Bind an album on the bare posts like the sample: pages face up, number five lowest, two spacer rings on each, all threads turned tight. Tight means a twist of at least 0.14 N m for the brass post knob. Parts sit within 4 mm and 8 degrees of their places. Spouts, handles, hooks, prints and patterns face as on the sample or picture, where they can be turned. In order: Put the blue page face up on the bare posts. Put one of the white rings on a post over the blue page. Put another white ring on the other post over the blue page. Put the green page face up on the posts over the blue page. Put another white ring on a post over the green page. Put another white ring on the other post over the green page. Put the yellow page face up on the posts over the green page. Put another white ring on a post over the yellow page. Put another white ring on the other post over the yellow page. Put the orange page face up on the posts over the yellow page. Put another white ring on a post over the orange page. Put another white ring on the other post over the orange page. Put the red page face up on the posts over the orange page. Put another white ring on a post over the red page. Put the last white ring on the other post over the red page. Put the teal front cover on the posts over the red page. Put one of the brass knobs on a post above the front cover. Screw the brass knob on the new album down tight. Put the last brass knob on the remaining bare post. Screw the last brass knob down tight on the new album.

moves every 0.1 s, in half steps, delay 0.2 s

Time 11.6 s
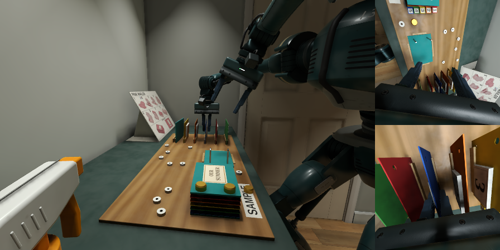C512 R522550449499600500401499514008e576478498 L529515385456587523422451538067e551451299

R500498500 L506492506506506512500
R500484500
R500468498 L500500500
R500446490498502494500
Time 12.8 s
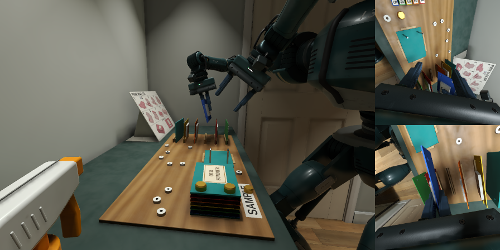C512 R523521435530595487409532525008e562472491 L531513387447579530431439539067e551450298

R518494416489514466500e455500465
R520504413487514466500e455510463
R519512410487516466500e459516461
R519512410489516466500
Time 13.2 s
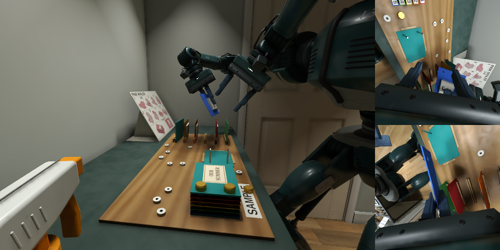C512 R526517418551583475423556529008e552473483 L531514387447579530431439539067e551450298

R518512418489514470500
R514508438491510478500
R507506460494506486500
R503502480
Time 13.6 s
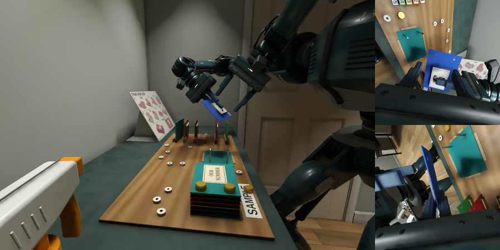C512 R530520400565566463442575531008e544477475 L531513387447579530431439539067e551451297

R500500494498502498500
hold
R500502502500500500500
hold
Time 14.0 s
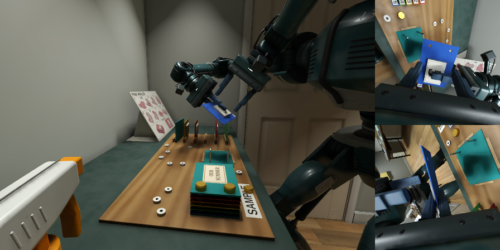C512 R531520397568562460446579530008e543478474 L531513387447579530431439539067e551451297

hold
L494508504
L490518508500500502500
L482530513
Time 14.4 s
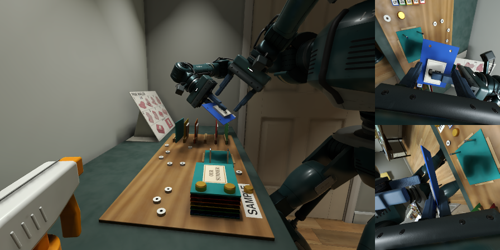C512 R531520397568562460446578530008e543478474 L530514387447579530431439539067e551451298

L478536515
L482530511500502500500
L490518508
L494508504
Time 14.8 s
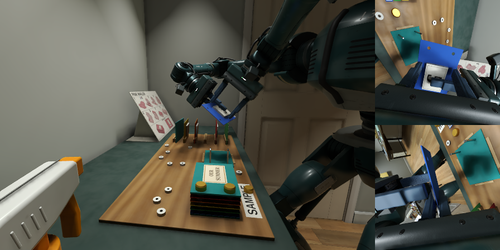C512 R531520397568562460446578530008e543478474 L526521390447579531432439540067e549455301

hold
hold
L500502500500500500479
hold
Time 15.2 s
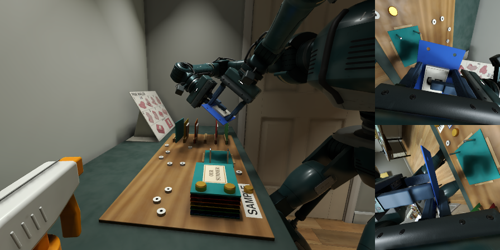C512 R531520397568562460446578530008e543478474 L526521390447579531432439540067e549456301

hold
hold
hold
hold
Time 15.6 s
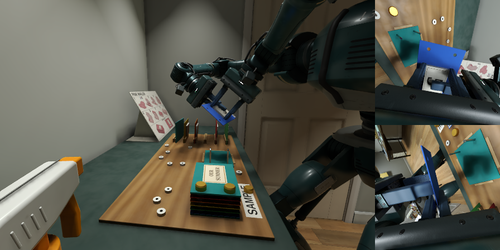C512 R531521397568562460446578531008e543478474 L526522390447579531432439540050e549456301

L498500500500500500495
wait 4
R502498500500500500526
hold
hold
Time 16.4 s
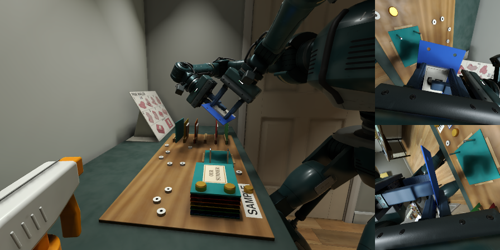C512 R531520397567562460446578531008e543478474 L526521390447579531432439540050e549456301

hold
hold
hold
R494496504
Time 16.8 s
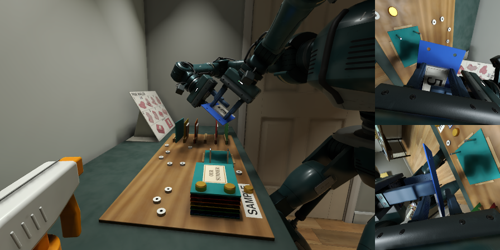C512 R531520397567562460446578531034e543478474 L525522390447579531432439540050e549456301

R482486509
R466470517
R447454527
R433450526500500508500 L502504500498498498500
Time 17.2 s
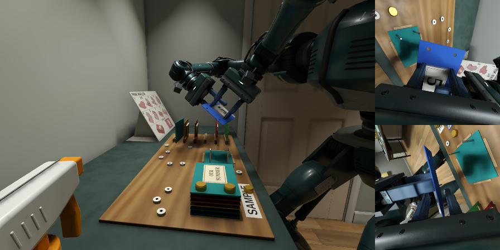C512 R527517399567562460446578531034e543477474 L525522390447579531432439540050e549456301

R430458516501500520500 L502508500496496494500
R434482506503500530497 L500518502494492488500
R440512500503502536500 L500528502493488480500
R446540498503502536500e502490500 L502538502491484472500
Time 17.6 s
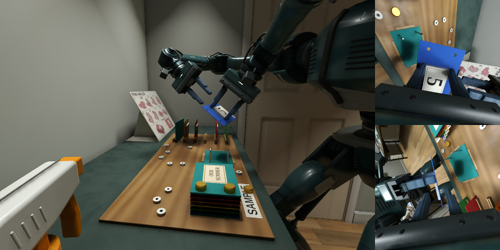C512 R513509403559571461437571531033e540472470 L526523390450582527428443539050e549457303

R450560499503502536500 L504540502491482470500
R452570497503502538500 L504540502489482470500e493520534
R454572499503504538500 L504540504489482468500e493524534
R454570499501504538500 L504540504489482468500e495526534
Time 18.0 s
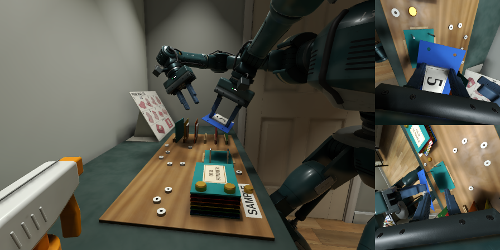C512 R502520402538584462421551534031e540472470 L526532390466593516413462533050e547461309

R454570499501502536500 L504540502491482470500
R454568499503502536500 L504538502489482470500
R452566499503504536500 L502536504489482472500
R454566499503504536500 L502530504493486476500
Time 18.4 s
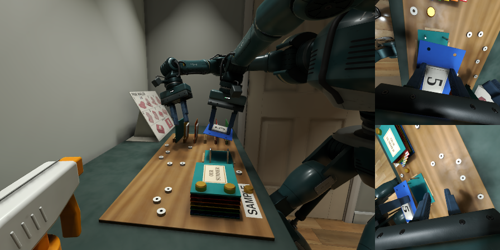C512 R492535402513592463411527536031e541476471 L527540391487599505403486522050e546468316

R456562499503502534500 L504520502494490484500
R464550499501502528500 L502510500496494492500
R476534499501500520500
R486518500502500512500
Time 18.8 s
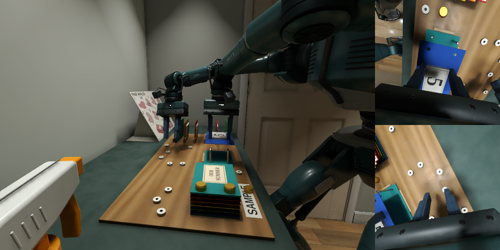C512 R483548402490593465408504538031e542481472 L528545392500600499401500514050e546473321

hold
hold
hold
L498500496
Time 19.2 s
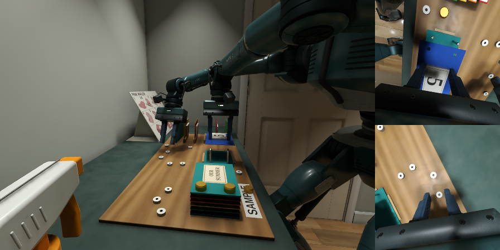C512 R481550402485593466408499538031e542481471 L528545392500600499401500514050e546473321

L496502488
L495504478502500498500
R500502500 L493506474
R500510500 L495510480
R500518502 L498514492
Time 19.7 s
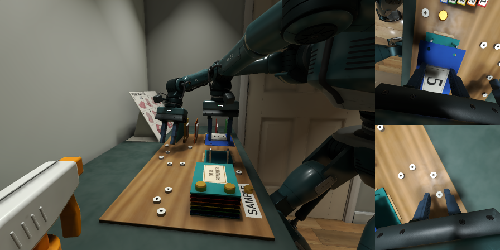C512 R481550402485593466408499539031e542481472 L527545388500600500401500514050e546473317

R498530502500502500500 L500524498
R498534502 L500532500
R500530500 L500544500
R500520500498500500481 L500550500e502522504
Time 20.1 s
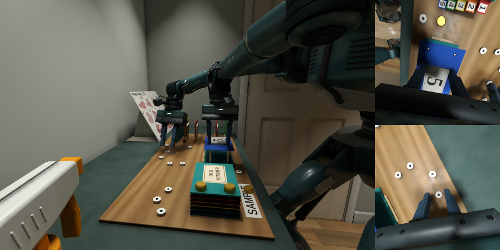C512 R481555402485593466408499539031e541484471 L526549387501600500401501514050e546476317

L500542500
R500502500500500500500 L500530500502500500511
L500516500
hold
